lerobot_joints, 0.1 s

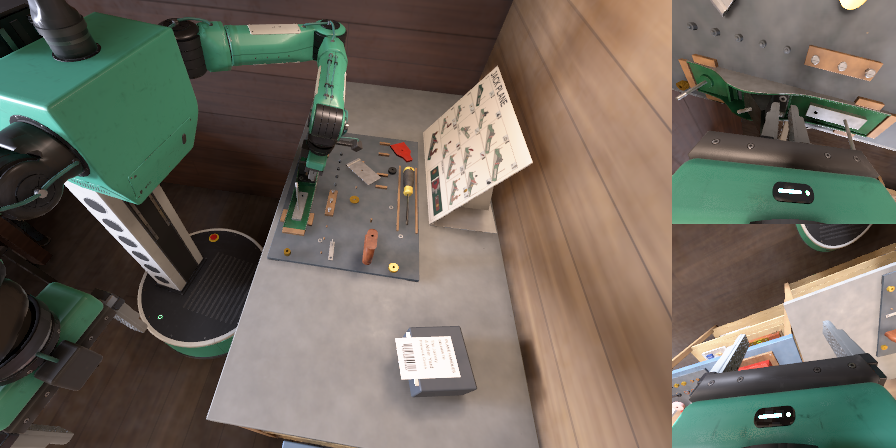R joints -2 116 19 113 -60 93 -151, 430 -444 315, 0 0 -100, 0 100 0, 110. L joints 85 41 -90 116 96 -100 -94, 455 174 73, -23 13 -96, 16 -97 -17, 14. Torso joints 612. Base. Camera 694 -435 716, -15 57 -81, 95 31 4
{"right_j1.pos": -2.2, "right_j2.pos": 115.9, "right_j3.pos": 18.9, "right_j4.pos": 113.3, "right_j5.pos": -59.9, "right_j6.pos": 93.5, "right_j7.pos": -150.9, "right_grip.pos": 100, "left_j1.pos": 85.0, "left_j2.pos": 41.4, "left_j3.pos": -89.8, "left_j4.pos": 116.0, "left_j5.pos": 95.9, "left_j6.pos": -99.5, "left_j7.pos": -94.2, "left_grip.pos": 13, "t1.pos": 612.1, "forward.pos": 0.0, "left.pos": 0.0, "turn_left.pos": 0.0}

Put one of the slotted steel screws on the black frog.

{"right_j1.pos": -2.4, "right_j2.pos": 115.8, "right_j3.pos": 18.8, "right_j4.pos": 113.4, "right_j5.pos": -60.1, "right_j6.pos": 93.2, "right_j7.pos": -150.8, "right_grip.pos": 100, "left_j1.pos": 84.5, "left_j2.pos": 40.6, "left_j3.pos": -88.1, "left_j4.pos": 112.2, "left_j5.pos": 96.1, "left_j6.pos": -98.7, "left_j7.pos": -97.7, "left_grip.pos": 13, "t1.pos": 614.4, "forward.pos": 0.0, "left.pos": 0.0, "turn_left.pos": 0.0}
